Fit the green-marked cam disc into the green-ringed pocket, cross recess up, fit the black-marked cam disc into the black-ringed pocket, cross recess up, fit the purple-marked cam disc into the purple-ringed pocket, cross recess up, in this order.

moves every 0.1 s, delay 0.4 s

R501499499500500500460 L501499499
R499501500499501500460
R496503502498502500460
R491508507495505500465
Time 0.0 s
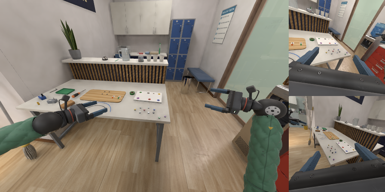C532 R589571363423512562554461575110e625672266 L439582358565516574576493435110e307580237

R485513511492508499500
R479517515490510498500
R477519517488511498500
R475520518487512499500e496499512
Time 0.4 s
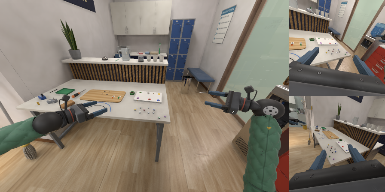C532 R587572364424514564555463574070e625672265 L439583358565516574576493435110e307580237

R476520517487513499500e493499516
R475521517487513498500e492499519
R476521517487512498500e492497522
R476521517487512498500e489498524 L501498498
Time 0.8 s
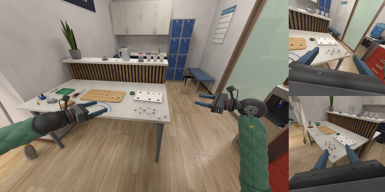C532 R578580371434526571565473571054e626672266 L439583358565516574576493435110e307580237

R476520516487512498500e486498526
R475520516487513498500
R476520516487513498500
R476520516487512498500
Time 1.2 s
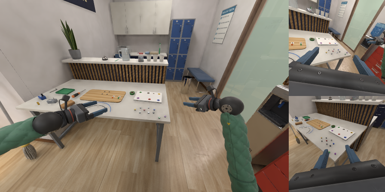C532 R568589379448541575577484562054e623671273 L439583358565516574576493435110e307580237

R475520516487512499500e494489530
R475520515487512499500e510480530
R476520514487512498500e517474532
R477520514488512498500e514472534
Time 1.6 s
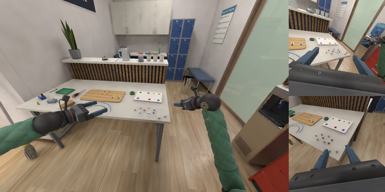C532 R557598386464557574587492549054e617670284 L440583358565516574576493435110e308580237

R476520514487512499500e510472536
R481517511488511499500e505474534
R487513507489510499500e502477529
R491516505492507499500e508479518
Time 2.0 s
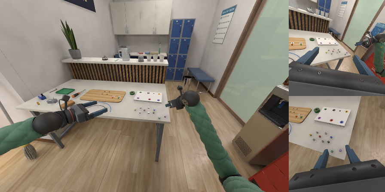C532 R546607393478571567594497533054e618663296 L440583358565516574576493435110e308580237

R490522506496503500500e518480509
R492523505e521483502
R496518502e516489499
R499510500e511492500
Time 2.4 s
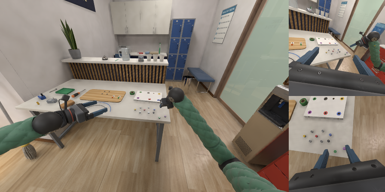C532 R538614397490582557598500518054e622652309 L440582358565516574576493435110e308580236

Re509492502
R501500499e508490503
Re508489504
hold
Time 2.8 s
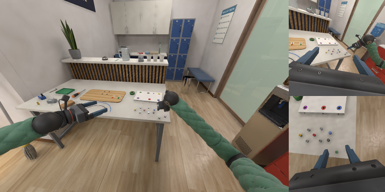C532 R535624399491583555599500516054e629645311 L440582357565516574576493435110e307580236

hold
hold
R501499499
hold
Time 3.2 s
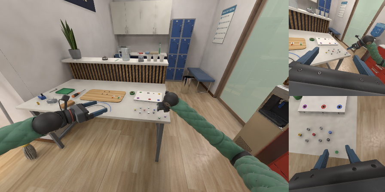C532 R535624399491583555599500517054e634641312 L440582358565516574576493435110e308580236

R502498498
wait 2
R501499499500500500478
R500503499
R499508500
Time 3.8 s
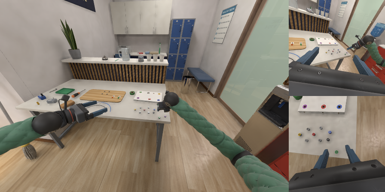C532 R535624399491583555599500517054e634640312 L440582358565516574576493435110e308580236

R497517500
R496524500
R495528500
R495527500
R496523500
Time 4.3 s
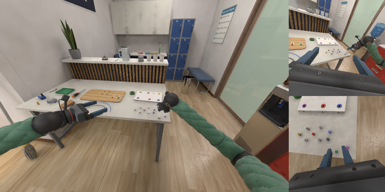C532 R535626399491583555599500517032e634641311 L440582358565516574576493435110e308580236

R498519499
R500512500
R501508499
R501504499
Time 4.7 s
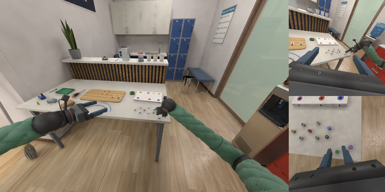C532 R533637399491583555599500517032e634645307 L440582358565516574576493435110e307580236

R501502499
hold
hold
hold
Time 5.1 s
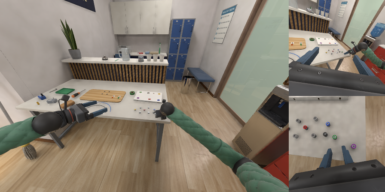C532 R532644400491583555599500517032e634647305 L440582358565516574576493435110e308580236

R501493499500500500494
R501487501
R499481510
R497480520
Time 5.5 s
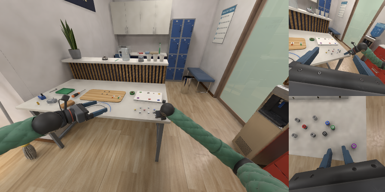C532 R532644400491583555599500517032e634647304 L440582358565516574576493435110e308580236

R496485534
R495494540
R495499537
R497501526
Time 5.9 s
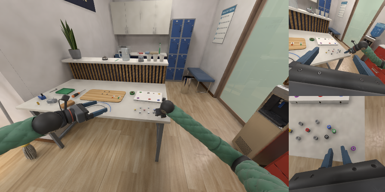C532 R531639403491583555599500517026e633645307 L440582358565516574576493435110e307580236

R498505515
R500507507
R501510502
R501510500
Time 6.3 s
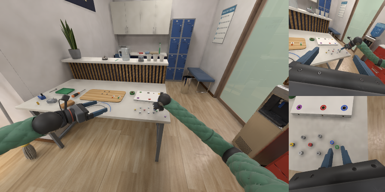C532 R529637417491583555599500517026e626642316 L440582357565517574576493435110e308580236

R501509499
R501508499
hold
R501501500
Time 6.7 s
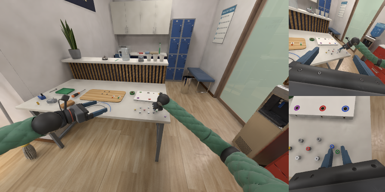C532 R529641421491583555599500517026e625643317 L440582357565516574576493435110e308580236

hold
hold
R501499499
hold
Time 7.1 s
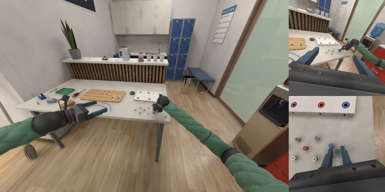C532 R529644421491583555599500517026e625644316 L440582357565516574576493435110e308580236

hold
R500499500
R500500500500500500474
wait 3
R501497499
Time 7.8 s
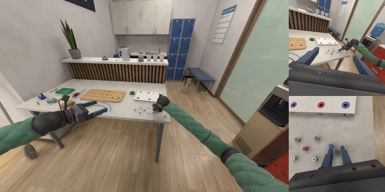C532 R529644421491583555599500517026e625644316 L440582357565516574576493435110e308580236

R501492499
R500484501
R497474508
R492467518
R485476531500499500500
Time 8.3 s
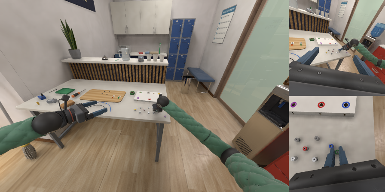C532 R529644421491583555599500517014e625644316 L440582357565516574576493435110e308580236

R479488542500498500500
R478496548500498500500
R478497549501498501500
R477497550501498501500e460488527
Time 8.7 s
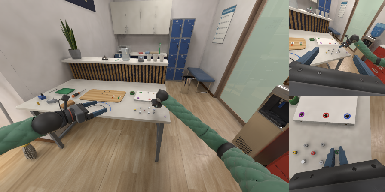C532 R526634427491583555599500517014e621640322 L440582357565516574576493435110e307580236

R477498550
R477498549501499500500
R477498549501498500500
R477498548
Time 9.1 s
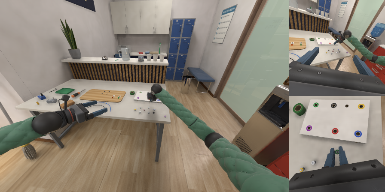C532 R516633447489583554598500520014e609634334 L440582357565517574576493435110e308580236

R477498550501498500500
R477498549e459463527
R477497550501499500500e455458527
R478496549501499500500
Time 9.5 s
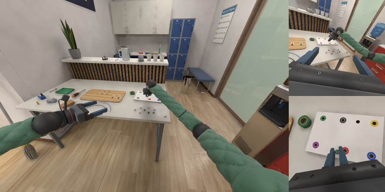C532 R506633468488583554598500522014e593627345 L440582357565516574576493435110e308580236

R479499546501498501500
R484503537
R488508527
R494511514501500500500
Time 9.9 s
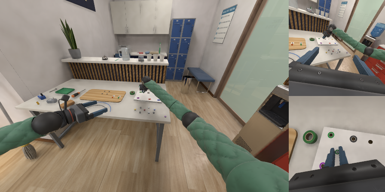C532 R496633489487583554597500524014e577613355 L440582357565517574576493435110e308580236

R499511504
R502508500
R501503499
hold
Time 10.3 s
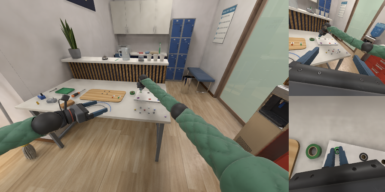C532 R489635504485583554597500526014e558599361 L440582357565516574576493435110e308580235

hold
hold
R501498498
hold
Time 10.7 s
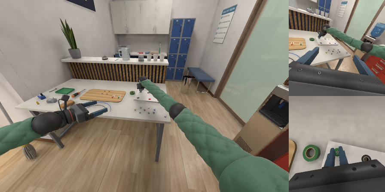C532 R489638505486583554597500526014e555599361 L440582357565516574576493435110e308580235

R501499498
R500500499
R500501499
R500500498
hold
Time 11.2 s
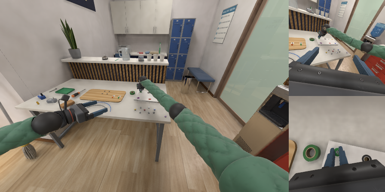C532 R489638504486583554597500526014e555599361 L440582357565516574576493435110e308580235

R501499498
hold
hold
hold
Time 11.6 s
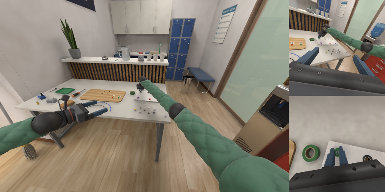C532 R489639505486583554597500525014e555599361 L440582357565516574576493435110e308580235

R501499498
hold
R502500499
R502501499
R501501498
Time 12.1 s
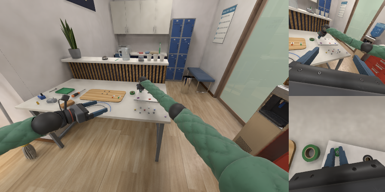C532 R489640504486583554597500526014e555599361 L440582357565516574576493435110e308580235

R501501498
R501502498
R501502498
hold
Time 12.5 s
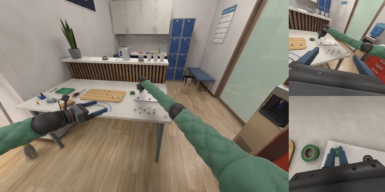C532 R489641505486583554597500526014e554599361 L440582357565516574576493435110e308580235

hold
hold
R501498498500500500518
hold
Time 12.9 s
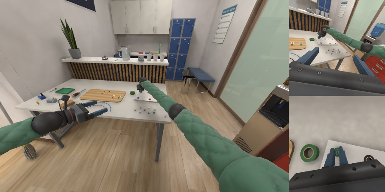C532 R489642505486583554597500526014e554600361 L440582357565516574576493435110e308580236

hold
hold
hold
hold
hold
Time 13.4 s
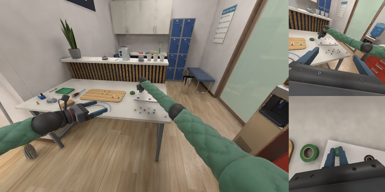C532 R489642504486583554597500526017e554600361 L440582357565516574576493435110e308580235

hold
R502492499
R502486497
R504476491
R507471483
R513477470e527517494
R516488457499500500500e535528488
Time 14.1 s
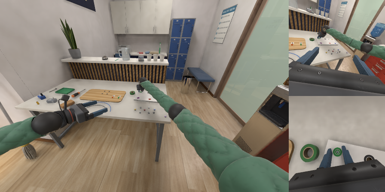C532 R489641505486583554597500526032e554600361 L440582357565516574576493435110e308580235

R519497451498501500500e538530485
R519498450e537527485
R519500450498501500500e535526483
R519499450e533523483
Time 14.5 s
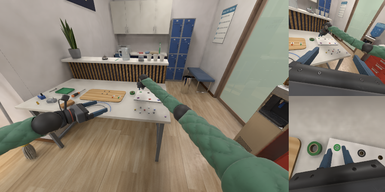C532 R492632497486583554597500525032e565604360 L440582357565516574576493435110e308580235

R520500449498500500500e533521481
R520500449498500500500e531519481
R519499450498501500500e528517481
R519500450
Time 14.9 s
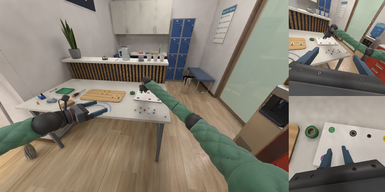C532 R499631477487584553597500524032e583616353 L440582357565516574576493435110e308580236

R519500450
R519500449498501500500
R519499450
R519499450498501499500
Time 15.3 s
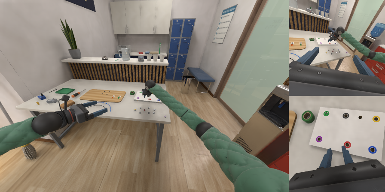C532 R506631456488585552597500523032e599625344 L440582357565516574576493435110e308580236

R519501452
R516503458498500500500
R512509467e514512482
R509516478
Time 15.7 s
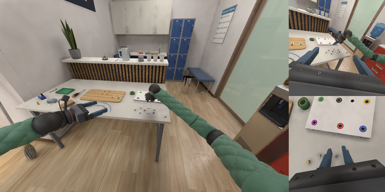C532 R514631436488585551598500522032e613631335 L440583357565516574576493435110e308580236

R505523488
R503524495
R501521498
R501514498
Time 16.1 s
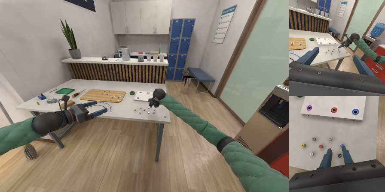C532 R520633419489586550598500522032e623634326 L440582357565516574576493435110e308580236

R501506499
hold
R501499499
hold
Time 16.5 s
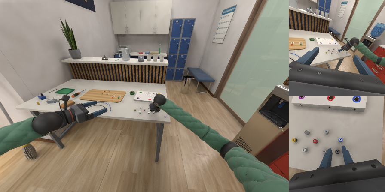C532 R521643416489586549598500522032e625638321 L440582357565516574576493435110e308580236

R501499499
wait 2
R500499500
R500499501500501500468
hold
R500498500500500500500
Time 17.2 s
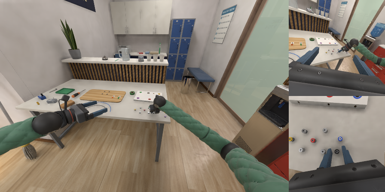C532 R521645415489586549598500522032e625639320 L440582357565516574576493435110e308580236

hold
R501498499
R501493499
R501486500
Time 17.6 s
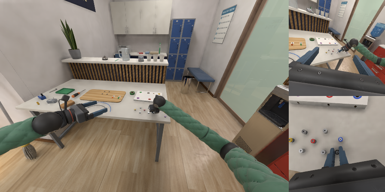C532 R521645416489587549598500521014e625639321 L440582357565516574576493435110e308580236

R500475506
R499468515
R498475530
R497486544
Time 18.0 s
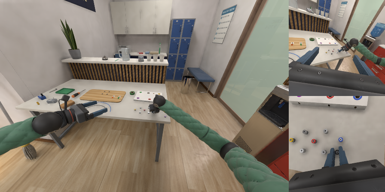C532 R521644416489586549598500521014e625639321 L440582357565516574576493435110e308580236

R496494551500501500500
R496497552
R495498550
R496497551e469489522
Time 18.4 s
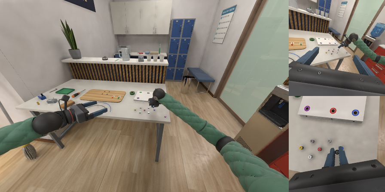C532 R520634425489587549598500521014e621634328 L440582357565516574576493435110e308580236

R496498551501501500500
R496499551
R495498552
R496498551501501500500
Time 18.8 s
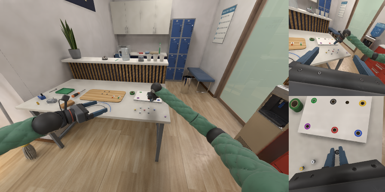C532 R518633447490587548598500521014e611628337 L440582357565517574576493435110e308580236

R496498552
R496497552
R496498549
R496499545501501500500
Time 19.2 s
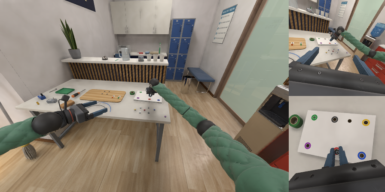C532 R515633469490587548598500520014e599621346 L440582357565517574576493435110e308580236

R497504536
R499509525
R501512514
R501511505
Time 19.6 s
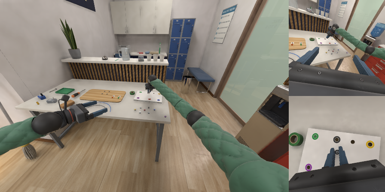C532 R513633491491587548598500519014e584610356 L440582357565517574576493435110e308580235

R502506500
R501502499
hold
hold
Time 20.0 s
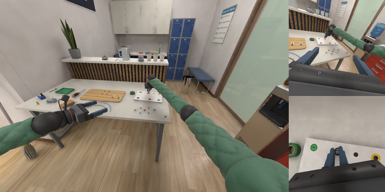C532 R513638500491587549598500518014e573603360 L440582357565516574576493435110e308580235

hold
hold
hold
hold
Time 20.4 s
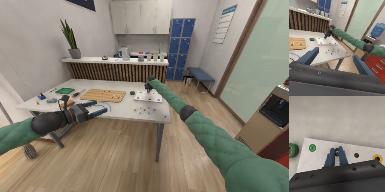C532 R512639501491587549598500518014e573603360 L440582357565516574576493435110e308580235

R502498498e489499501
Re489500500
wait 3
R500500498
R500501498
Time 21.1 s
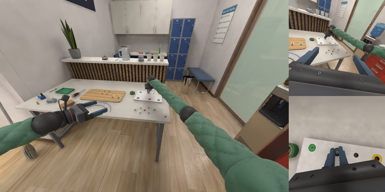C532 R513639501491587549598500518014e572604359 L440582357565516574576493435110e308580235

R500501499
R501500499
hold
hold
hold
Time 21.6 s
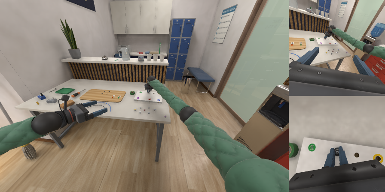C532 R513640500491587549598500518014e572604359 L440582357565516574576493435110e308580235

hold
hold
hold
R500498499
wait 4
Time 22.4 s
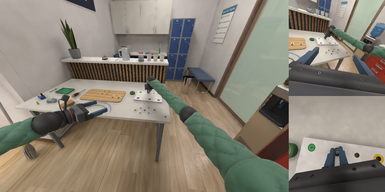C532 R513640500491587549598500518014e572605359 L440582357565516574576493435110e308580235

R501499499
hold
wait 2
R501499498
hold
